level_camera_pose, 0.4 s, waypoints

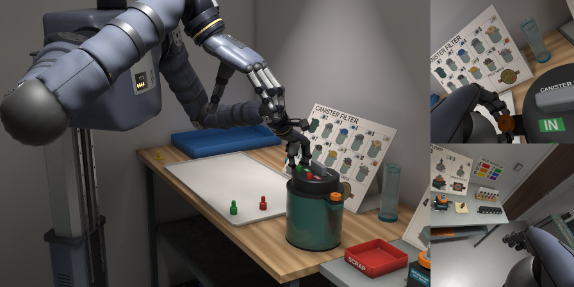R 48 217 864, 0 100 0, 95 0 -31, 96, tips 15 -12 123, 21 106 124, 4 106 125, -13 107 122, -28 104 102. L 243 545 1445, 0 100 0, -74 0 -67, 20, tips 15 -30 124, 24 -66 125, 6 -63 124, -10 -40 61, -21 -40 56. Base. Camera 1578, 0 31 95, 100 1 0
R512554466500600500595500469096t500500500i500500500m500500500r500500500l500500500 L561636611500600500426500433020t500500500i500500500m500500500r500500500l500500500 B500500500

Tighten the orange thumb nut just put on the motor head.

L561636611500600500407500464004t502480494i498513496m500505498r500499496l500499497
